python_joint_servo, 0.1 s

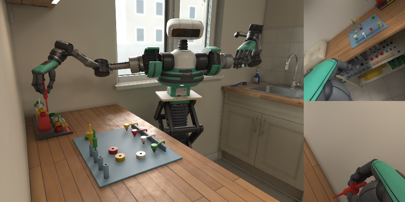R joints 132 104 -101 80 62 -73 16, 351 -754 251, 5 -10 -99, 72 -69 10, 9, tips 14 34 123, 24 58 125, 6 57 124, -10 42 56, -22 42 51. L joints 115 91 -72 129 127 -84 -15, 298 236 338, 0 0 -100, -46 89 0, 96, tips 15 12 123, 21 -106 124, 4 -106 125, -13 -107 122, -28 -104 102. Torso joints 300. Base. Camera 1295 -510 438, -94 23 -26, 23 97 0
right.servo_j([2.301, 1.823, -1.758, 1.393, 1.078, -1.273, 0.272])
right.gripper.move(0.009)
right.move_thumb(0.014, 0.034, 0.123)
right.move_index(0.024, 0.058, 0.125)
right.move_middle(0.006, 0.057, 0.124)
right.move_ring(-0.010, 0.042, 0.056)
right.move_little(-0.022, 0.042, 0.051)
left.servo_j([2.004, 1.590, -1.251, 2.248, 2.223, -1.468, -0.265])
left.gripper.move(0.096)
left.move_thumb(0.015, 0.012, 0.123)
left.move_index(0.021, -0.106, 0.124)
left.move_middle(0.004, -0.106, 0.125)
left.move_ring(-0.013, -0.107, 0.122)
left.move_little(-0.028, -0.104, 0.102)
torso.move(0.300)
base.move(0.000, 0.000, 0.000)

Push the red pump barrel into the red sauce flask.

right.servo_j([2.325, 1.912, -1.684, 1.386, 1.067, -1.320, 0.133])
right.gripper.move(0.000)
right.move_thumb(0.016, 0.046, 0.119)
right.move_index(0.022, 0.051, 0.122)
right.move_middle(0.006, 0.052, 0.122)
right.move_ring(-0.011, 0.042, 0.057)
right.move_little(-0.021, 0.041, 0.052)
left.servo_j([2.003, 1.591, -1.251, 2.249, 2.223, -1.467, -0.266])
